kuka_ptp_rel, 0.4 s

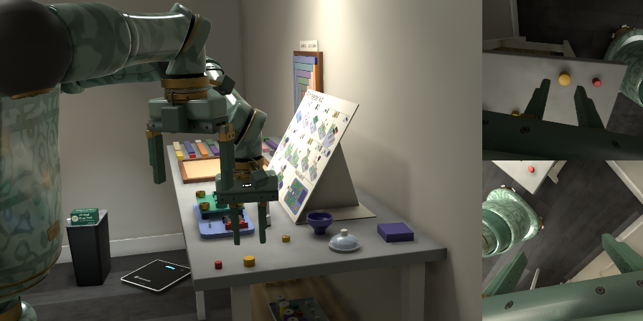R joints 112 43 -94 114 136 -110 43, 445 -173 216, 0 0 -100, 89 -46 0, 110. L joints 104 0 -117 70 126 -78 1, 525 -17 57, 1 0 -100, -100 -4 0, 37. Torso joints 288. Base. Camera 533 -935 414, -2 97 -22, 100 0 -5

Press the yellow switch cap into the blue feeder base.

L: PTP_REL {A1 -1.85, A2 -0.28, A3 -0.52, A4 -0.59, A5 -1.84, A6 1.35, A7 -0.18}
